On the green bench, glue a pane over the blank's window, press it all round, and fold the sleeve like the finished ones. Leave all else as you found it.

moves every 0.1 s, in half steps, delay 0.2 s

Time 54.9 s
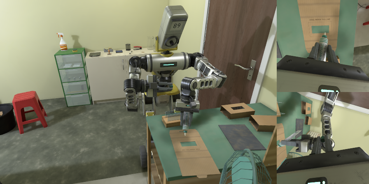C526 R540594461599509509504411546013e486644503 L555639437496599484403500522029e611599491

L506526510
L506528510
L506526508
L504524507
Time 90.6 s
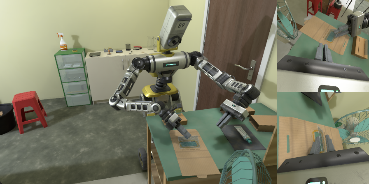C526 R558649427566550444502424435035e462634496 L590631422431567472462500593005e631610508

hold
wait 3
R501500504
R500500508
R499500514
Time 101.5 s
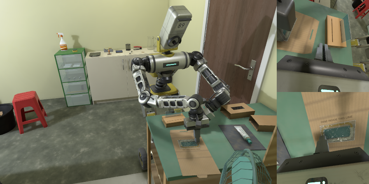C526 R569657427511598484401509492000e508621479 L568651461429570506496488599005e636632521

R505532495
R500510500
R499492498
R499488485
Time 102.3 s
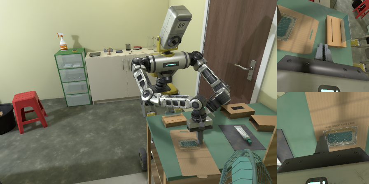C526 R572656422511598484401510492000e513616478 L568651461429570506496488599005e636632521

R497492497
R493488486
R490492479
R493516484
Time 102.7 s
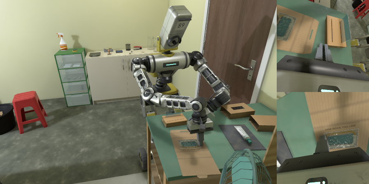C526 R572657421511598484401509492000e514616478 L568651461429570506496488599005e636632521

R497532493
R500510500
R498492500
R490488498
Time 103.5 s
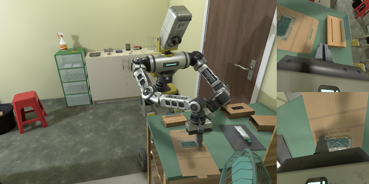C526 R568656417511598484401510492000e512614477 L568651461429570506496488599005e636632521

R498492501e501504502
R487488501
R477494501
R480518499
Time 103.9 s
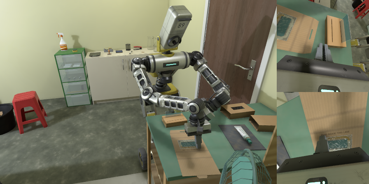C526 R568657417511598484401510492000e513615478 L568651461429570506496488599005e636632521

R492532498
R500510500
R498494500
R485488501
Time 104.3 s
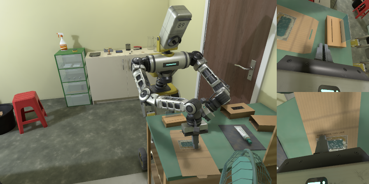C526 R564658417511598483401510492000e509616478 L568650462429570506496488599005e636631521

R475492500
R482516500
R494534499
R500510500
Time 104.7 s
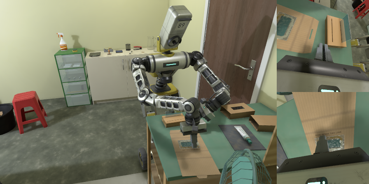C526 R561656417511598484401510492000e507617477 L568651461429570506496488599005e636632521

R498492500
R486488499
R476492499
R482518500
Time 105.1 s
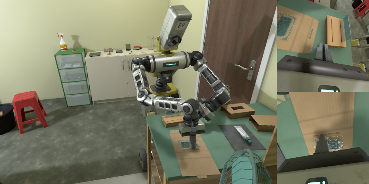C526 R560657417511598484401510492000e505617477 L568651461429570506496488599005e636632521

R494532501
R500510502
R498494501
R485488501
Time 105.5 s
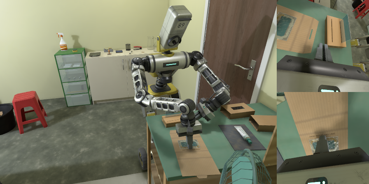C526 R557658417511598483401510492000e503618477 L568650461429570506496488599005e636631521

R475492500
R482516500
R494534499
R500510498
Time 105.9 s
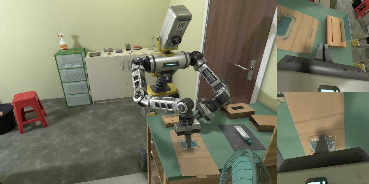C526 R554657417511598484401510492000e500619477 L568651461429570506496488599005e636632521

R498492500
R489488502
R480492506
R483518504
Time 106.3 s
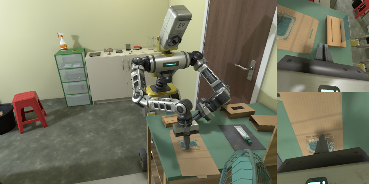C526 R553657417511598484401509492000e499619477 L568651461429570506496488599005e636632521

R494536501e498522510
R500530500
hold
hold
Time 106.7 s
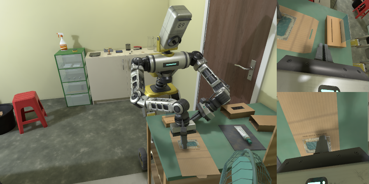C526 R551658417511598483401510492000e497621478 L568650461429570506496488599005e636631521

R500510500
R502494500
R515490499
R533490499
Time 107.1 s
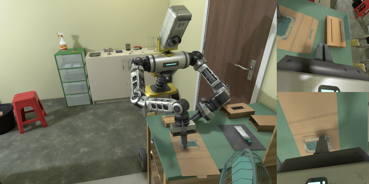C526 R551658417511598484401510492000e497621478 L568651461429570506496488599005e636632521

R545496500
R549498499
R551498500
R553498500
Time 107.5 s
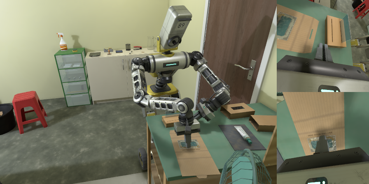C526 R558656418511598484401510492000e504618477 L568651461429570506496488599005e636632521

R547498501
R537502500
R521520499
R508534500
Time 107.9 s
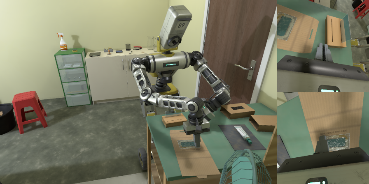C526 R568656418511598484401510492000e513614478 L568651461429570506496488599005e636632521

R500510500
R500492500
R496482501
R485478501
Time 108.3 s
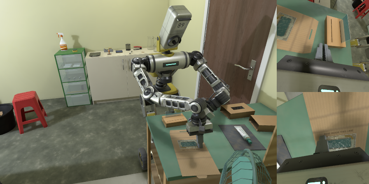C526 R570658418511598484401510492000e514614478 L568651461429570506496488599005e636631521

R455486498
R425498497500502500500
R412508498e427534504
R420516498
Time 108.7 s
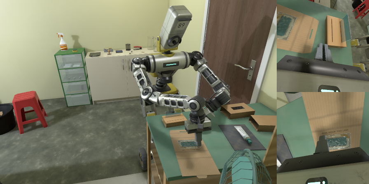C526 R566654418511598484401509492000e510614477 L568651461429570506496488599005e636632521

R451530499
R484540500
R500530500
hold
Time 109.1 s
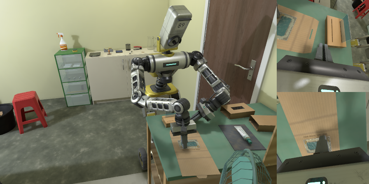C526 R550657417511598484401510493000e497620478 L568651461429570506496488599005e636631521

hold
hold
hold
R500510500
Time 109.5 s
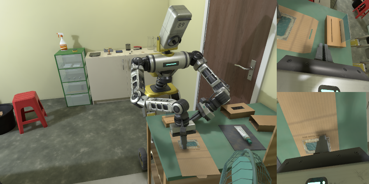C526 R550658417511598483401510493000e497621478 L568651462429570506496488599005e636631521

R502494500
R516490502
R534490502
R547496501
R551498500
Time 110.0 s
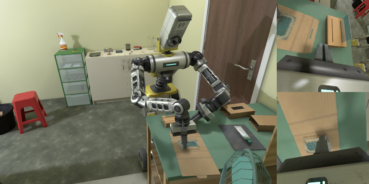C526 R551657417511598484401510493000e498620477 L568651461429570506496488599005e636632521

R555498500
R555498500
R549500501
R539504501
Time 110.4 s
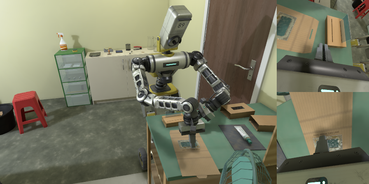C526 R564656417511598484401509493000e510615477 L568651461429570506496488599005e636631521

R523522499
R508538500
R500532500
hold
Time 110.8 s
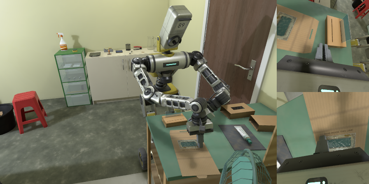C526 R570658418510598484401509493000e515614478 L568651461429570506496488599005e636631521

hold
hold
hold
R500512500
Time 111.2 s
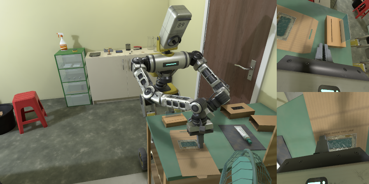C526 R570658417511598483401510493000e515614478 L568651462429570506496488599005e636631521

R496494501
R480490499
R460490497
R446496496e453520497
R439498496e451524501
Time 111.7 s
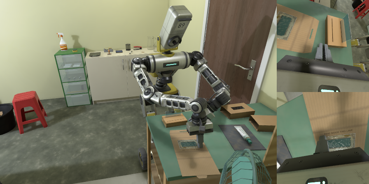C526 R569657417510598484401509493000e513614477 L568651461429570506496488599005e636632521

R441498497
R451502497
R472522498
R490540500
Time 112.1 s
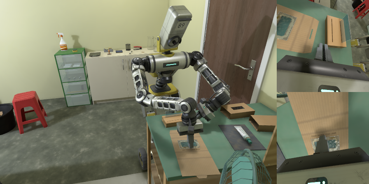C526 R557656416511598484401510493000e503618477 L568651461429570506496488599005e636632521

R500532500
R500528500
R500510500
R498494501
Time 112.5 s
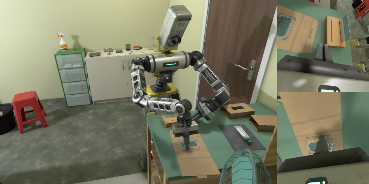C526 R553658416511598483401510493000e500620478 L568650462429570505496488599005e636631521

R489488504
R480492506
R485518503
R496538501
